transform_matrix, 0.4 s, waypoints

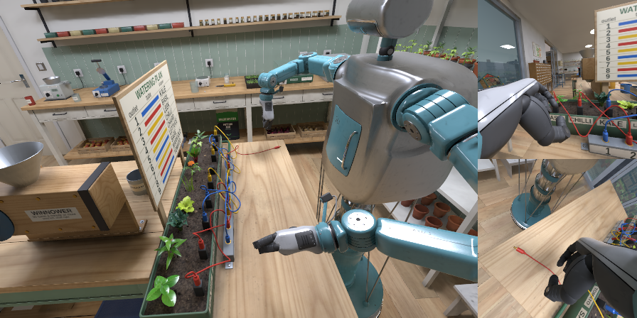R 344 -386 160, 19 -47 -86, -8 87 -49, 12, tips 18 28 107, 17 66 108, 6 43 74. L 443 334 170, 63 -43 -65, -76 -50 -41, 12, tips 17 -28 106, 17 -66 108, 6 -44 74. Base. Camera 481 696 652, 1 -84 -54, -100 3 -7
right matrix: -0.978 -0.079 0.192 0.344 -0.162 0.867 -0.470 -0.386 -0.129 -0.491 -0.861 0.160; gripper: 0.012; thumb: 0.018 0.028 0.107; index: 0.017 0.066 0.108; middle: 0.006 0.043 0.074
left matrix: 0.150 -0.762 0.630 0.443 -0.750 -0.503 -0.430 0.334 0.644 -0.408 -0.647 0.170; gripper: 0.012; thumb: 0.017 -0.028 0.106; index: 0.017 -0.066 0.108; middle: 0.006 -0.044 0.074
base: 0.000 0.000 0.000

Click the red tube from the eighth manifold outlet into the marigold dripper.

right matrix: -0.960 -0.265 -0.093 0.296 -0.247 0.955 -0.165 -0.395 0.132 -0.135 -0.982 0.075; middle: 0.006 0.044 0.075
left matrix: 0.150 -0.762 0.630 0.443 -0.750 -0.503 -0.429 0.334 0.644 -0.408 -0.647 0.170; thumb: 0.017 -0.027 0.106; middle: 0.006 -0.044 0.073
